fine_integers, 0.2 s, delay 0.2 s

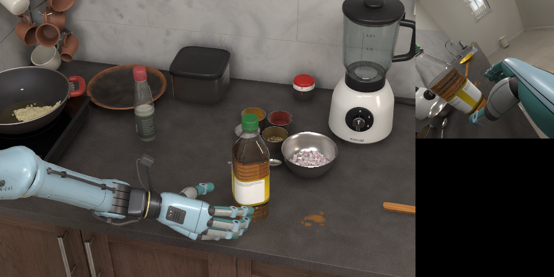R 369 -658 939, 22 -90 -38, -97 -24 0, 104, tips 18 -5 148, 25 118 149, 4 117 149, -15 118 144, -32 117 126. Camera -629 -103 2005, 70 -36 -61, -49 -87 -4
36867,-65798,93907,16993,-13350,11411,10401,1824,-451,14789,2525,11751,14949,444,11708,14918,-1522,11821,14445,-3233,11657,12565

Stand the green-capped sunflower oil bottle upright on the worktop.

38244,-71367,92231,16937,-13275,11440,9525,1784,-118,14806,2522,11501,14952,445,11403,14918,-1522,11521,14445,-3333,11557,12565
